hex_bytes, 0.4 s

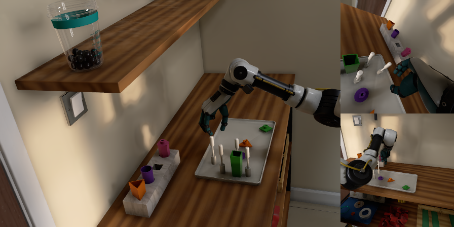R 74 645 1083, 0 100 1, -96 0 -28, 32, tips 15 23 124, 24 71 125, 6 70 125, -10 41 66, -21 39 59. Base. Camera 758, -6 46 89, 99 14 0

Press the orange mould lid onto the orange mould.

7D53C38A680A826705AA1800800800800800800800800800800800800800800800800800800
